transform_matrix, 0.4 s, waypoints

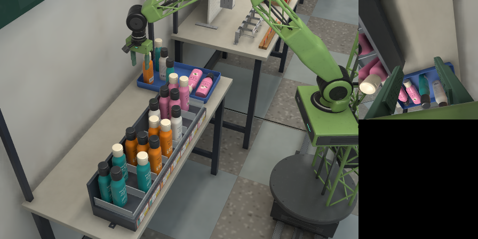R 953 -58 283, 1 0 -100, 88 -48 0, 58. Base. Camera 816 1525 1374, -2 -74 -67, -100 2 0
matrix: 0.476 0.879 0.005 0.953 0.879 -0.476 0.000 -0.058 0.002 0.005 -1.000 0.283; gripper: 0.058
base: 0.000 0.000 0.000

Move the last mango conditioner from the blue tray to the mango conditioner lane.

matrix: 0.001 1.000 0.004 0.945 1.000 -0.001 -0.002 -0.161 -0.002 0.004 -1.000 0.280
base: 0.000 0.000 -0.001
